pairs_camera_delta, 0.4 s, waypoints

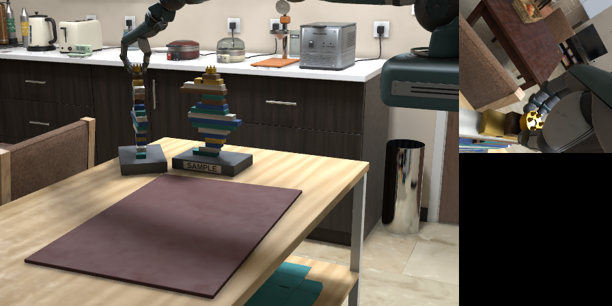R -262 -241 1725, 0 89 46, -95 -14 27, 21, tips 13 28 124, 24 63 125, 6 65 125. Base. Camera 526, -1 -96 -27

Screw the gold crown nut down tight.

position x=+0 y=-2 z=+1 rotation rx=-14.7 ry=+17.2 rz=+13.1 grip=-17 thumb thumb_x=+8 thumb_y=+29 thumb_z=-10 index index_x=-2 index_y=-13 index_z=-4 middle middle_x=+0 middle_y=-12 middle_z=-5 | base forward=+0 left=+0 turn_left=+0.0
